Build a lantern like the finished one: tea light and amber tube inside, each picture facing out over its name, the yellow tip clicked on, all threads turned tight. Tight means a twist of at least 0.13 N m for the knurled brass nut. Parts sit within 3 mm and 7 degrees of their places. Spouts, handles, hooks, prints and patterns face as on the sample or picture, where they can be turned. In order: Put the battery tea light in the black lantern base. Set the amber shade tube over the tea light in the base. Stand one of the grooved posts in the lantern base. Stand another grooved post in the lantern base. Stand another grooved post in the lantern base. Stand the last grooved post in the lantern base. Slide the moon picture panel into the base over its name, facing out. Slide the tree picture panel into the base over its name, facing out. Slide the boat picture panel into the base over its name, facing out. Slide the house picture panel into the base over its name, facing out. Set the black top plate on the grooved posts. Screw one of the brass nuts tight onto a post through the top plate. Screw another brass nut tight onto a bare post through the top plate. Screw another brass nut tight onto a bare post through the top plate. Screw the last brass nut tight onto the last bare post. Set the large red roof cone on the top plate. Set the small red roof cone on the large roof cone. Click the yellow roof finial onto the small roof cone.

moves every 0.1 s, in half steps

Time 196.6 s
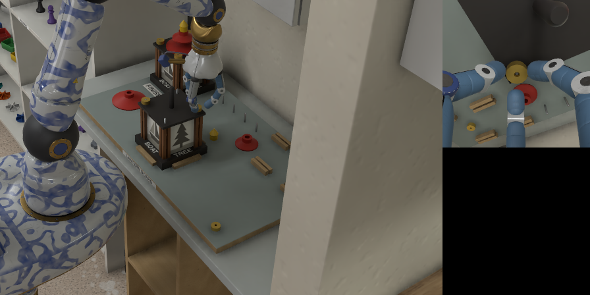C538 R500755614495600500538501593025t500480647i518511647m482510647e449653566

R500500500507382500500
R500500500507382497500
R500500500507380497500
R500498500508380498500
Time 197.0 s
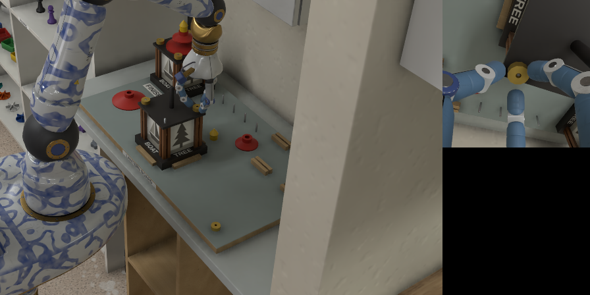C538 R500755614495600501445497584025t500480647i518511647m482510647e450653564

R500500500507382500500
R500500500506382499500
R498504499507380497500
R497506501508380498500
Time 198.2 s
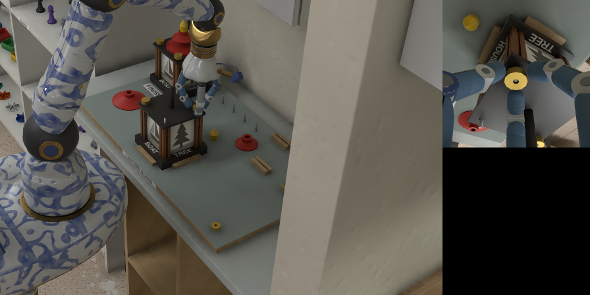C538 R499757614495600501419496442025t500480647i518511647m482510647e454654561

Rt500503500i498498500m503499500
R500500500500504500500t500505500i496497500m505498500
R500500500500508500500t500505500m505498500
R500500500500514500500t500505500i495497500m505497500
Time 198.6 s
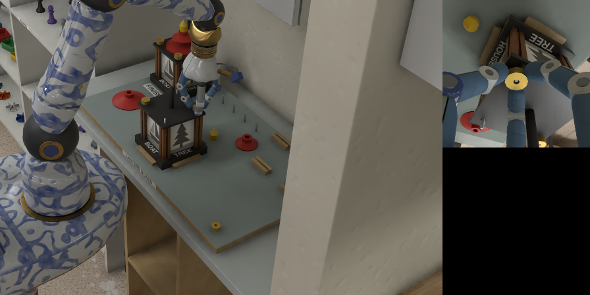C538 R499757614495600501417496444019t500483647i516509647m485509647e454654561

R500500500499524502500t500502499i497499499m503498499
R500500500496558502500t500506497i492496496m507495496
R500500500494594501500t500509495i488494493m511492493
R500500500493614500500t500510495i487493492m512492492
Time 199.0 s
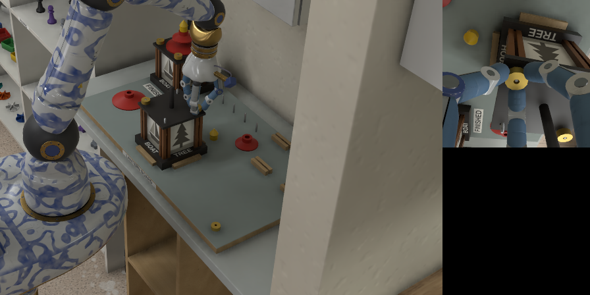C538 R499757614494600501404495471017t500484647i515508647m486509647e453654562

R500500500492620502500
R500498500492620502500i488493493
R500498500493620500500m510492494
R500498500494618501500
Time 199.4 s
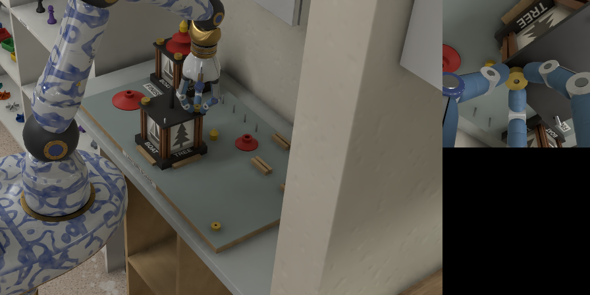C538 R499757614495600501422496562016t500484646i514508646m487509646e452654564

R500498500493618503500
R500498500493618503500
R500498500492620502500
R500498500492620502500
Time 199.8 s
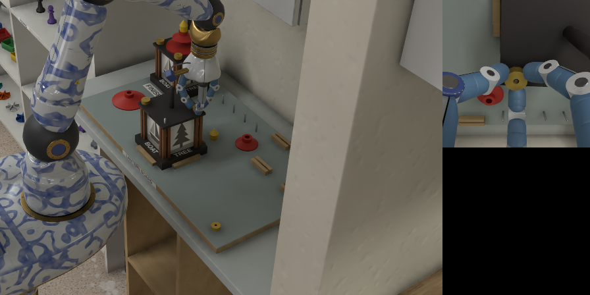C538 R499757614495600501495499600016t500484646i514508646m487509646e450654565

R500498500492618502500
R498498499494618501500
R498498499494620501500m509491494
R500498500494620501500
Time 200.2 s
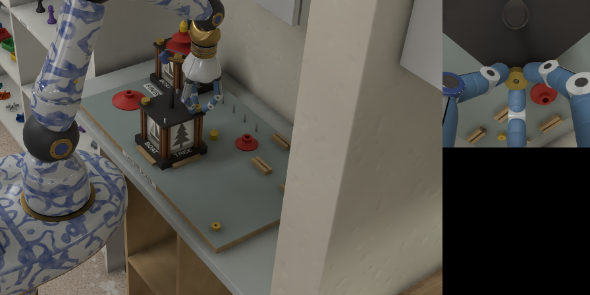C538 R499757614495600501565503576016t500484646i514508646m487509646e449654567

R500498500492618502500
R500498500492618502500
R500498500493620503500
R498498499494620501500
